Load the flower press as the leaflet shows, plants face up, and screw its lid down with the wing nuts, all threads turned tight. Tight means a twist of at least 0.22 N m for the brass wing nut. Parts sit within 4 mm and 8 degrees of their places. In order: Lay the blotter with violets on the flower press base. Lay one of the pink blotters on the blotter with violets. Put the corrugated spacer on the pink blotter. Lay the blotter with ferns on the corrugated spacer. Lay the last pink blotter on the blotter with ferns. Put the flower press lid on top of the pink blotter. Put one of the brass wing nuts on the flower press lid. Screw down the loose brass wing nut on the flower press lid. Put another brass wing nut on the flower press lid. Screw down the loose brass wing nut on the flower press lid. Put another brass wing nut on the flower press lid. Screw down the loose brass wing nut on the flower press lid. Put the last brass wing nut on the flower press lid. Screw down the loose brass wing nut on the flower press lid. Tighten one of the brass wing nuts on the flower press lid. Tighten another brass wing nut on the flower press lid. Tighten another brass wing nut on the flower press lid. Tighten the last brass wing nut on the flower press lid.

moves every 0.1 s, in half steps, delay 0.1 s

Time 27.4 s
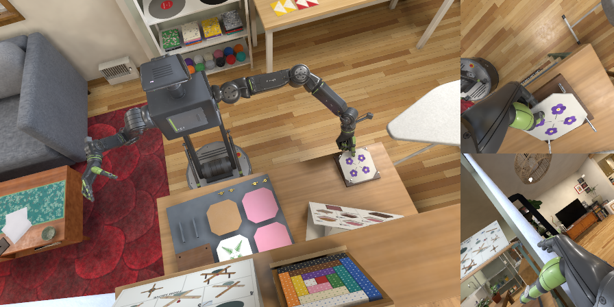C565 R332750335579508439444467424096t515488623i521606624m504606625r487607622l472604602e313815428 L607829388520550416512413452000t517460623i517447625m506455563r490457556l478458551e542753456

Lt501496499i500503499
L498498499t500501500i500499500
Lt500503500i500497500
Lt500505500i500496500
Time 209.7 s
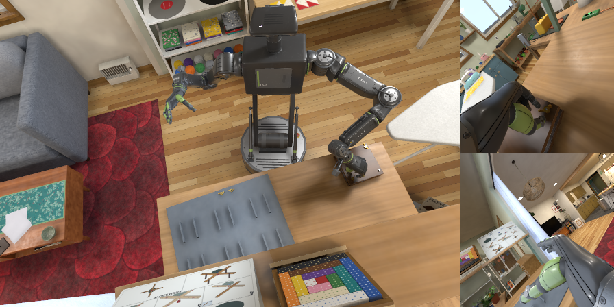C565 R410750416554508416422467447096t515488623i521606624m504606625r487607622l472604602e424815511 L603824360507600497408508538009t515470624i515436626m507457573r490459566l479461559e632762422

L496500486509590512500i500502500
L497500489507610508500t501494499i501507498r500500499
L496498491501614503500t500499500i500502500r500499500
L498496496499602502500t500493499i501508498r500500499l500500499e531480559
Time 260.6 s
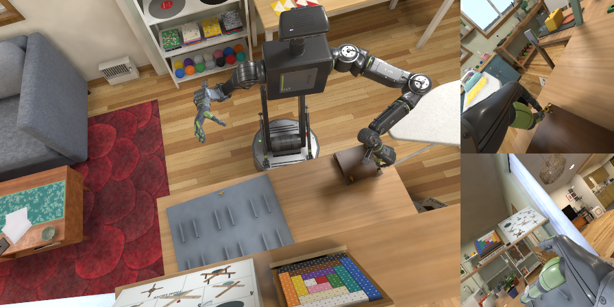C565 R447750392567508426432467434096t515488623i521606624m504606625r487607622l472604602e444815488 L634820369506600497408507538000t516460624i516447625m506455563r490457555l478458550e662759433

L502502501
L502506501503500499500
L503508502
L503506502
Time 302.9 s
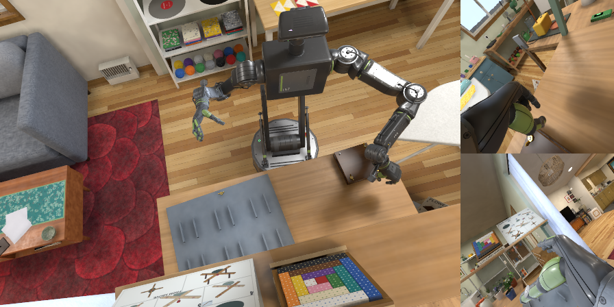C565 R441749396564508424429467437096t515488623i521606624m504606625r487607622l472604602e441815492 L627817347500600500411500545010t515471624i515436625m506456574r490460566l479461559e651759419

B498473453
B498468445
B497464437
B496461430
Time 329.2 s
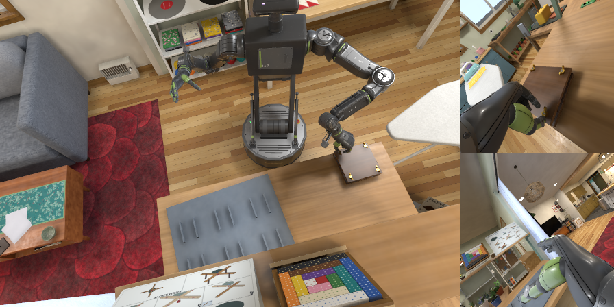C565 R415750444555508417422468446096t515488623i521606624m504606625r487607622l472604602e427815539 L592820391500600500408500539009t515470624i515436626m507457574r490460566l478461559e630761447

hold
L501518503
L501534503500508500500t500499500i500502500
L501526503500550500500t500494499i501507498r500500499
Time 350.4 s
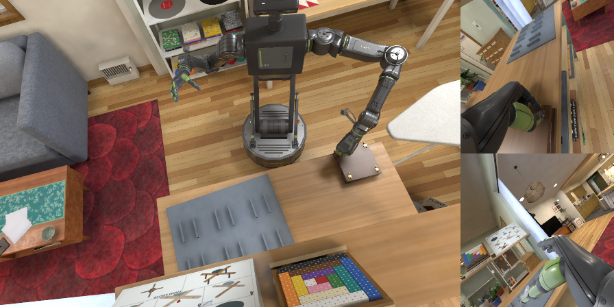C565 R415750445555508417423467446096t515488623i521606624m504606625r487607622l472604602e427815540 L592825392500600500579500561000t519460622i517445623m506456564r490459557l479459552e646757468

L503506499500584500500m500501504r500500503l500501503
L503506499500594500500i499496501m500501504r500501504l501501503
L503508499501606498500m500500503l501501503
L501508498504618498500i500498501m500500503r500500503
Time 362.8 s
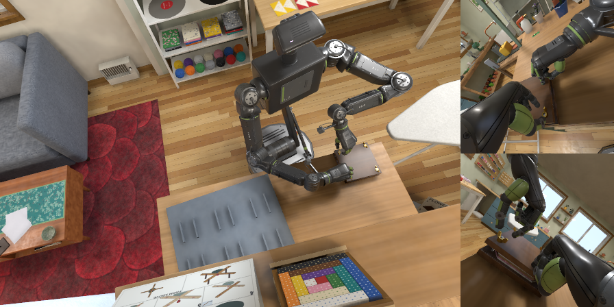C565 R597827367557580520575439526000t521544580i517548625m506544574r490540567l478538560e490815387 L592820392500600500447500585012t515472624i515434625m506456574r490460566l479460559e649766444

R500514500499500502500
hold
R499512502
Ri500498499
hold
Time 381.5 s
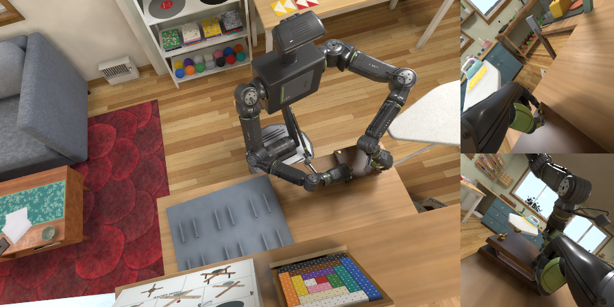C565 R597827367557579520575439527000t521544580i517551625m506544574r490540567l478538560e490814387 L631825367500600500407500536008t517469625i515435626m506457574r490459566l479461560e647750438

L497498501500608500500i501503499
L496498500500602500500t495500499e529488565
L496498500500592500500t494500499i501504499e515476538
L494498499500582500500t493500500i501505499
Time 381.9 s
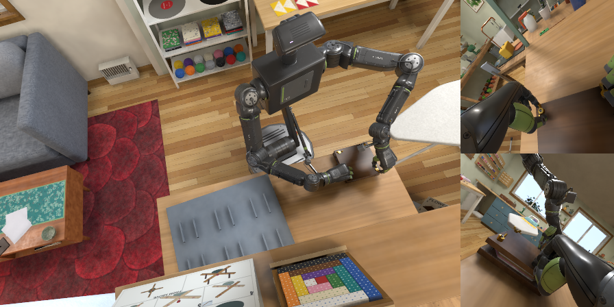C565 R597827367557579520575439527000t521544580i517550625m506544574r490540567l478538560e490815387 L632825368500600501459500591008t519469624i515434626m506457574r490459566l479461560e655747454

L493498500499568502500t492500500i501506499e501476510
L493498500497556501500t495498499i501507498
Ri499503500 L494498499498550499500t498493498i502511497m500500497r500500497l500500498e500502500
L496498500500550500500l500500497e506534506
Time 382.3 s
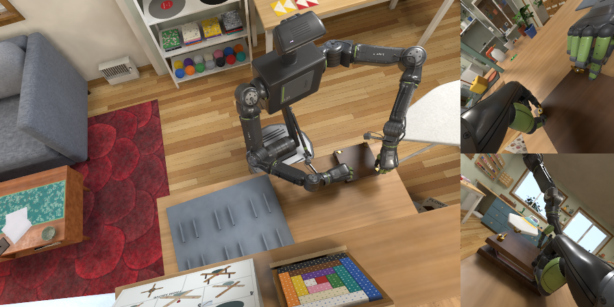C565 R597827367557579520575439527000t521544580i517550625m506544574r490540567l478538560e490815387 L632825368500600500509500600009t518469625i515435626m506457574r490459566l479461560e656742457

L495496501500550500500t497492498m500500497
L492496502500546500500t496491498i502511497m500500497r500500497l501500497
L490496501502536501500m500500497
Ri499503500 L489496503501520503500t494493498m500500497r500500497l501499498
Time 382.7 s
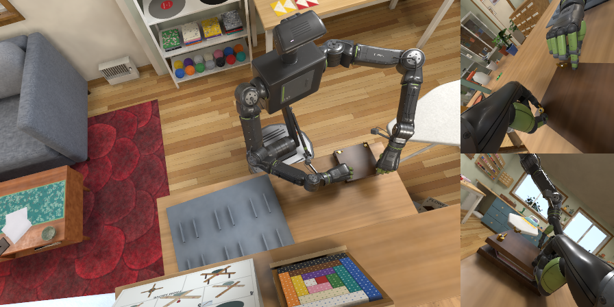C565 R597827367557579520575439527000t521544580i517550625m506544574r490540567l478538560e489814387 L632825367501600499545500589007t522468624i515436626m506456570r490459562l479461556e657750458

Lt494495498i502509498m500500497r500500497l500500498
Ri499503500 Lt493496499i501507498m500500497l500500498
Lt493498499i501506498r499499498l500499499
L490496501502496501500i501506499r499499500l500499500
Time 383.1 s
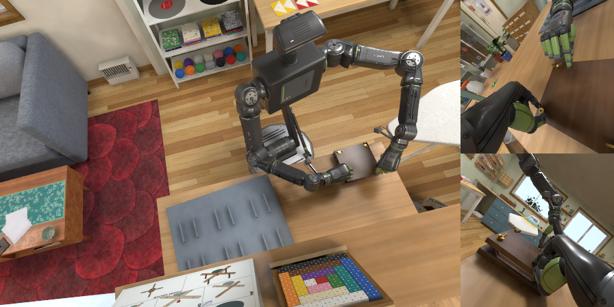C565 R597827367557579520575439527000t521544580i517550625m506544574r490540567l478538560e489814387 L632825367500600499549501587007t522467624i515436626m506456567r491460559l479461554e657751458

Ri499503500 L492496502502482501500t494500500i501503499m500500502r500500502l500500503
Ri499504500 L492496502502468501500t494503500i500500499m500500505r500502504l500501504
L492494502502458501500t495504500i500499499m500500504r500501506l500501502
R497504501i499503500 L492482502502452501500t495504500l500500502e499478502
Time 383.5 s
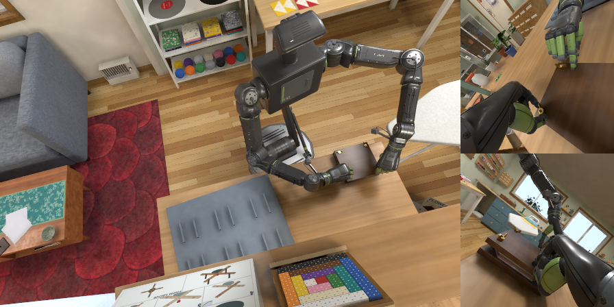C565 R597827367557579520575439527000t521544580i517551625m506544574r490540567l478538560e489814387 L632825368501600499533500594009t518469624i515434625m506456569r490460562l479461556e657746458

R499490502 L493460500501446503500t497503500m500500502l500500502e503496511
R499478502 L491444504501442503500t499498500m500500504l500500503e504494514
R495466501 L483434513500438500500t501491499i501507499m500500502r500499499l501500501
R488466500500502500500i500499500 L466434527500438500500t501499500i500501500m500500502r500500501l501500501
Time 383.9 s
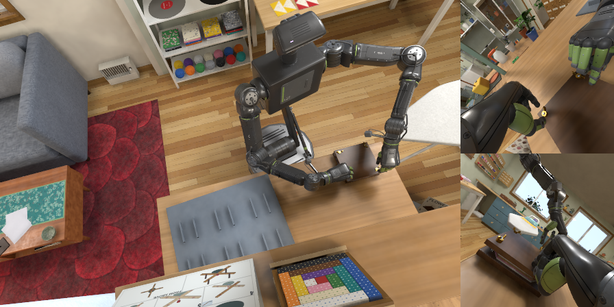C565 R597825367557580520575440527000t521544580i517549625m506544574r490540567l478538560e489814386 L631816368500600500493500600011t514471624i515434625m506457573r490460566l478461559e658744461

R483472502499508502500 L447440541500440500500t501495499i501505499r500499500
R476478502498514503500i500499500 L432454546502442501500t500504501i500498501r500500501
R461482503499520506500 L424468540502442501500m500500501e474474441
R451482502498526508500 L425484522503438499500e459476412
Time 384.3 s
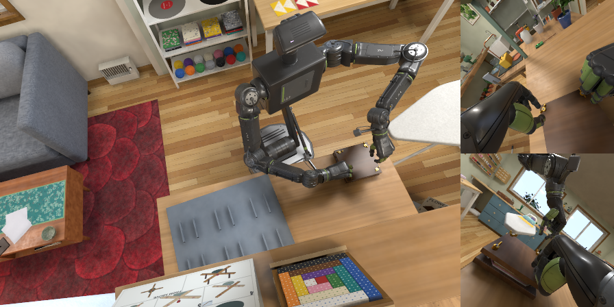C565 R594820367556581516578441523000t521544580i517548625m506544574r490540567l478538560e485814385 L621806375500600499456501590005t515467624i516438624m506457574r490459566l479461559e657740459

R442482504498532511500 L433508492503436499500i499499500e442492388
R438478504499534509500 L443528467503436499500e432512382
R436478503499534509500 L453538453502438501500e423528389
R438480504500534512500 L462542450502442501500e423536405
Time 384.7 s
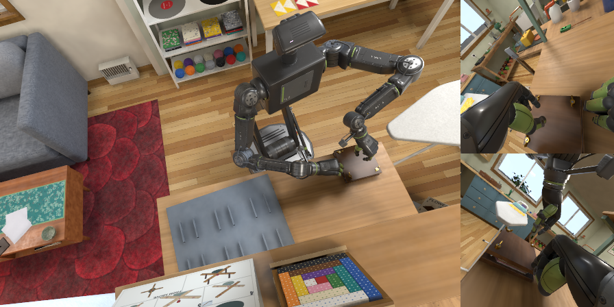C565 R580815367552585501585448502000t521544580i517547624m506544574r490540567l478538560e468815389 L607807373500600499417501556010t515471625i515435625m506457574r490460566l479461560e642740432

R442480504500534512500e466510527 L470540453500450500500e428536424
R445480503501532510500 L477536457500458500500
R451482504502528508500 L483528465500470500500
R461484503502524508500 L488518477500482500500
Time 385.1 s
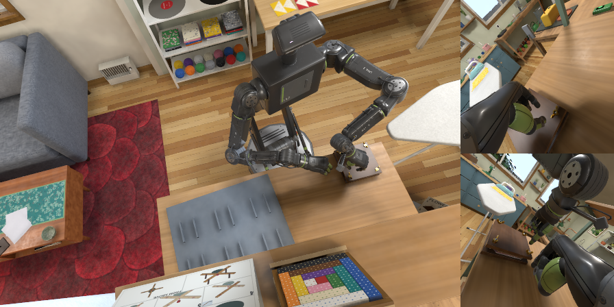C565 R567812366545589490587454481000t521544580i517547624m506544574r490540567l478538560e461816395 L600816363500600500403500523010t515471625i515435625m506457574r490460566l479461560e628747419

R471488502501518505500 L496508491498492499500
R482494503501510503500
R492496502501504503500 L503498502499500502500
hold
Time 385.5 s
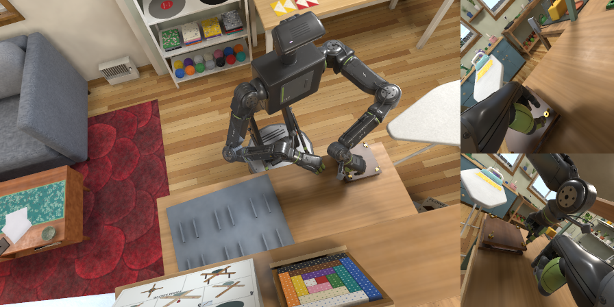C565 R561810366541590486585457471000t521544580i517547624m506544574r490540567l478538560e459817396 L599818360501600500402501518010t515471625i515435625m506457574r490460566l479461560e626749417

L501498503
hold
hold
hold
R501496505
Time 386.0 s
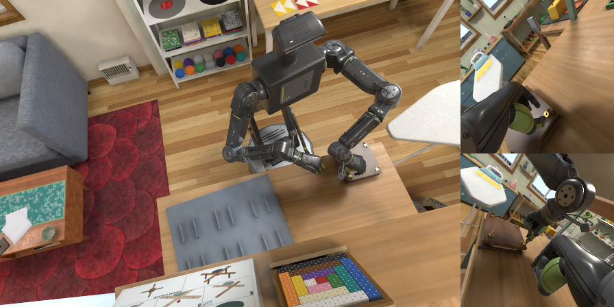C565 R561810366540591486586458470000t521544580i517547624m506544574r490540567l478538560e459817396 L599818360500600500402500518010t515471625i515435625m506457574r490460566l479461560e627749418

R500496507 L502496504
R501498505
L501498503
hold
L501498503
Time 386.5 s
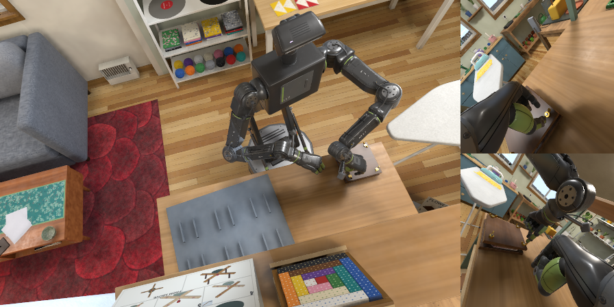C565 R561810367540591486586458470000t521544580i517547624m506544574r490540567l478538560e459817396 L599818361500600500402500518010t515471625i515435625m506457574r490460566l479461560e627749418

L504480505
L510460506
L538466515500506500500
L566490526500512500500e555484545
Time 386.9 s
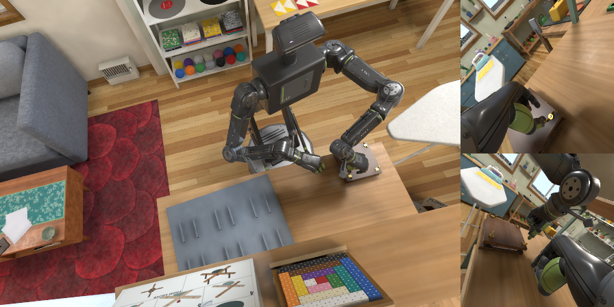C565 R561810367540591486586458470000t521544580i517547624m506544574r490540567l478538560e459817396 L601813361500600500402500518010t515471625i515435625m506457574r490460566l479461560e628747419

L581504532500514500500e562486556
L581506532500512500500
L566504526500510500500
L549504519500508500500
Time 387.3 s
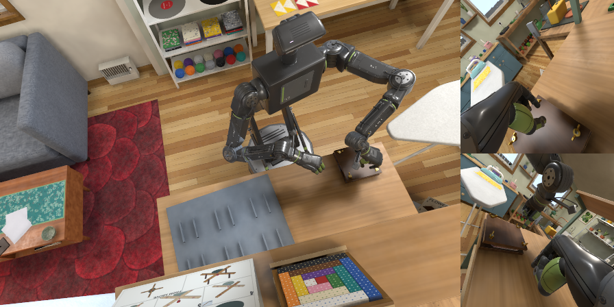C565 R562810367540591486586458470000t521544580i517547624m506544574r490540567l478538560e459817396 L618814367500600500404500527010t515471625i515435625m506457574r490460566l479461560e640744430

L526502510
hold
hold
hold
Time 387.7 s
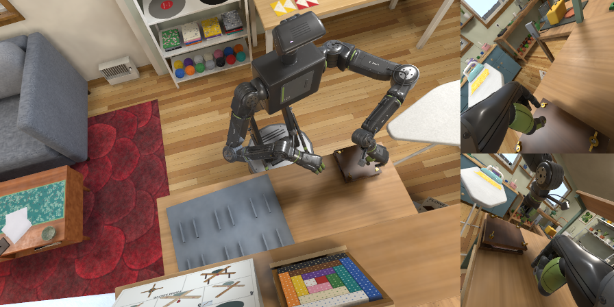C565 R561810367540591486586458470000t521544580i517547624m506544574r490540567l478538560e460817396 L623814369500600500405500530010t515471625i515435625m506457574r490460566l479461560e645744435

hold
B500497500
B499488500
B497474500
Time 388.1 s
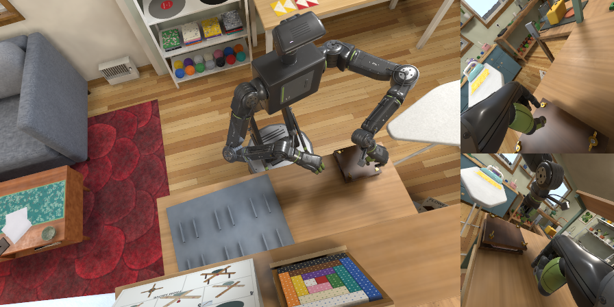C565 R561810367540591486586458470000t521544580i517547624m506544574r490540567l478538560e459817396 L623814369499600500405500530010t515471625i515435625m506457574r490460566l479461560e644744435

B495461500
B494454499
B495457499
B496466500
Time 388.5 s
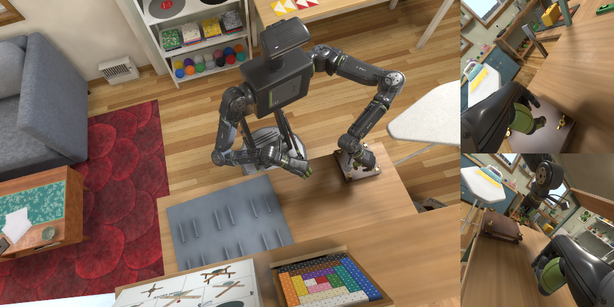C565 R544810361540591486586458470000t521544580i517547624m506544574r490540567l478538560e444817391 L605814363500600500405500530010t515471625i515435625m506457574r490460566l479461560e630744430

B498481500
hold
hold
hold
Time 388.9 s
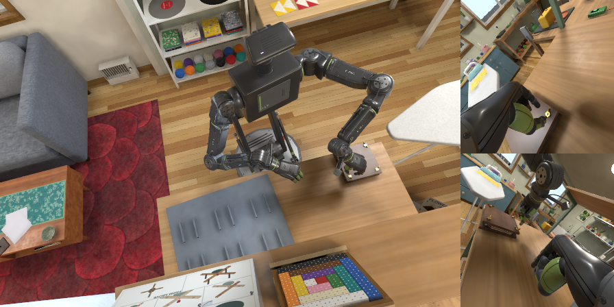C565 R538810358540591486586458470000t521544580i517547624m506544574r490540567l478538560e437817387 L599814360500600500405500530010t515471625i515435625m506457574r490460566l479461560e621744427

hold
hold
hold
hold
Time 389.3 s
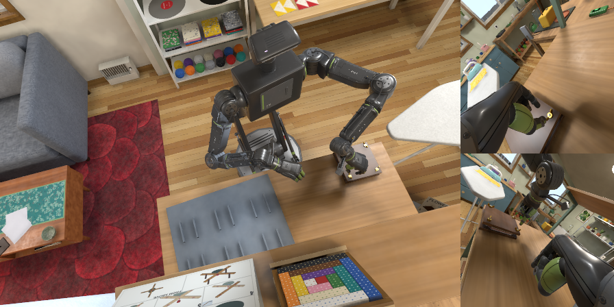C565 R538810358540591486586458470000t521544580i517547624m506544574r490540567l478538560e436817388 L599814361500600500405500530010t515471625i515435625m506457574r490460566l479461560e622744427

hold
hold
L501482503
L503468502
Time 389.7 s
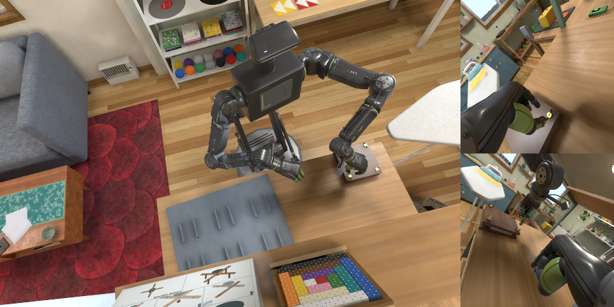C565 R538810358540591486586458470000t521544580i517547624m506544574r490540567l478538560e436817388 L600814361500600500405500530010t515471625i515435625m506457574r490460566l479461560e621744427

L517474503500492500500
L534494506500484500500
L543510506500482500500
L545518505500482500500
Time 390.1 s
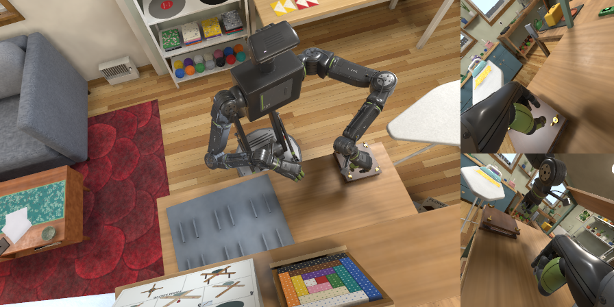C565 R538810358540591486586458470000t521544580i517547624m506544574r490540567l478538560e436817388 L606811361500600500402500521010t515471625i515435625m506457574r490460566l479461560e623744429

L538518506500484500500
L528514504498488499500
L512504503498494499500
hold
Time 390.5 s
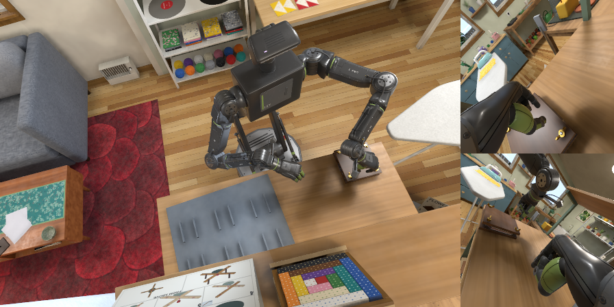C565 R538810358540591486586458470000t521544580i517547624m506544574r490540567l478538560e436817388 L612815362500600500401500513010t515471625i515435625m506457574r490460566l479461560e624746430

L499498502
hold
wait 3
L497498501
hold
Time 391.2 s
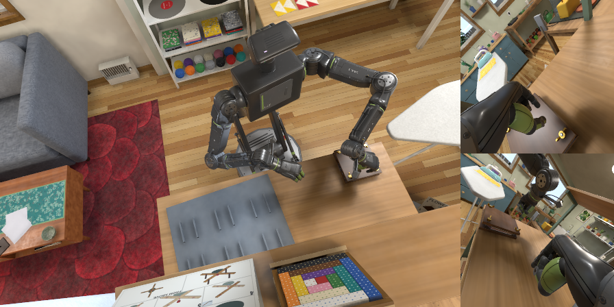C565 R538810358540591486586458470000t521544580i517547624m506544574r490540567l478538560e436817388 L612815362500600500401500513010t515471625i515435625m506457574r490460566l479461560e624746430

hold
hold
B498502495
B491509481
L498496503 B482518463
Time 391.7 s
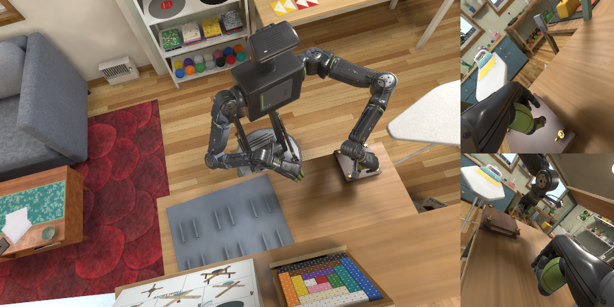C565 R538810358540591486586458470000t521544580i517547624m506544574r490540567l478538560e436817388 L611815361500600500401500513010t515471625i515435625m506457574r490460566l479461560e624746430

B476524451
B476525450
B480520458
B488512475
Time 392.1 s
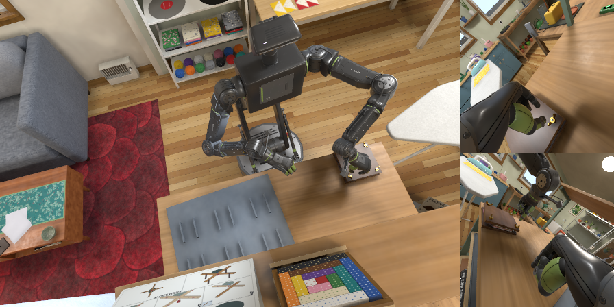C565 R529809368538591481581458459000t521544580i517547624m506544574r490540567l478538560e432817410 L602814361500600499403500526010t515471625i515435625m506457574r490460566l479461560e624746427

hold
hold
hold
hold
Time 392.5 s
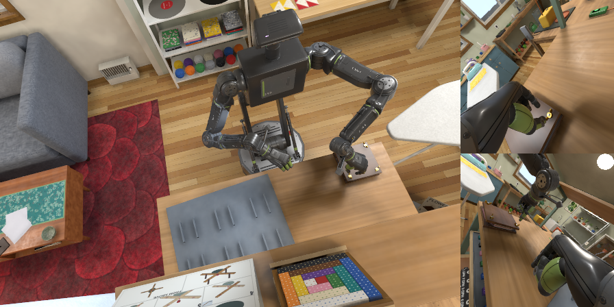C565 R527810370537591479579458456000t521544580i517547624m506544574r490540567l478538560e431817417 L599815360500600500405500530010t515471625i515435625m506457574r490460566l479461560e623746425

hold
hold
hold
hold
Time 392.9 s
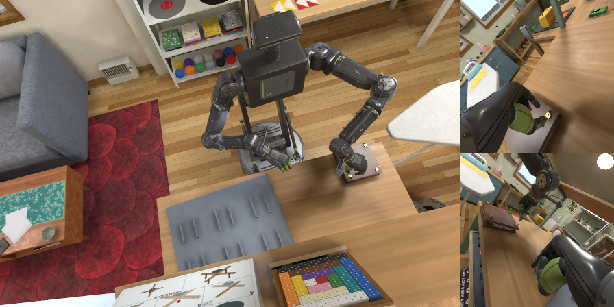C565 R526810370537591479579458456000t521544580i517547624m506544574r490540567l478538560e431817417 L599814360500600500405500530010t515471625i515435625m506457574r490460566l479461560e623746425

hold
hold
L495476501
L486460496
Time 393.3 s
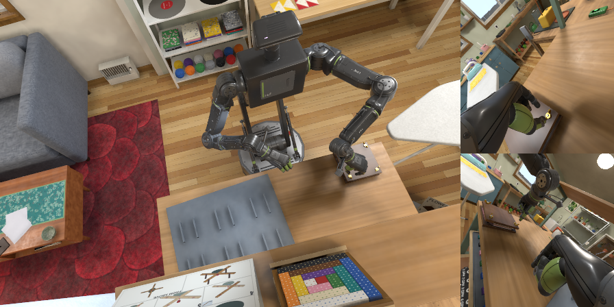C565 R526810370537591480579458456000t521544580i517547624m506544574r490540567l478538560e431817417 L599814360500600500405500530010t515471625i515435625m506457574r490460566l479461560e623745425

L459476483
L435502472
L424516468
L428518468e436514451
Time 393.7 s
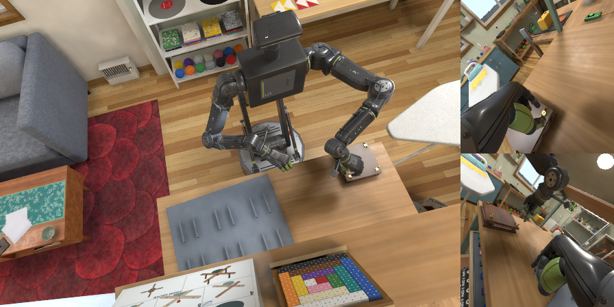C565 R526810370537591479579458456000t521544580i517547624m506544574r490540567l478538560e431817417 L591811356500600500405500530010t515471625i515435625m506457574r490460566l479461560e618745420

L444516477e448506466
L461508487500498500500
L480502495
hold
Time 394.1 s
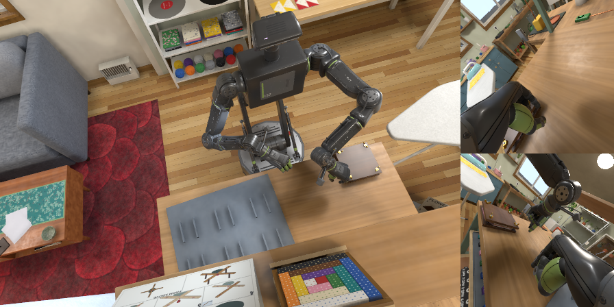C565 R526810370537591480579458456000t521544580i517547624m506544574r490540567l478538560e431817416 L579814351500600500404500529010t515471625i515435625m506457574r490460566l479461560e607747412

hold
hold
hold
hold
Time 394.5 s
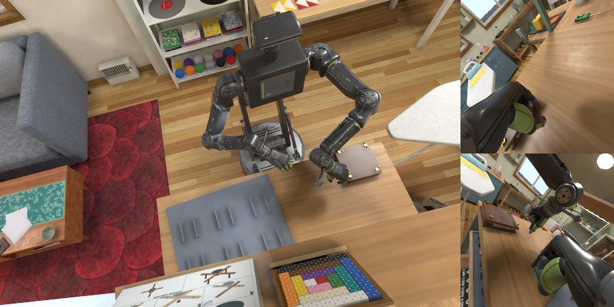C565 R526810370537591480579458456000t521544580i517547624m506544574r490540567l478538560e431817416 L578814350500600500404500529010t515471625i515435625m506457574r490460566l479461560e606747412

L503498502
hold
hold
hold
B499504500
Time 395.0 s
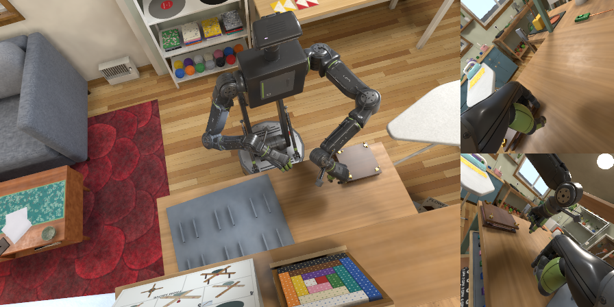C565 R526810370537591480579458456000t521544580i517547624m506544574r490540567l478538560e431817416 L578814350500600500404500529010t515471625i515435625m506457574r490460566l479461560e606748412

B498516501
B496531501
B494542501
B493546502
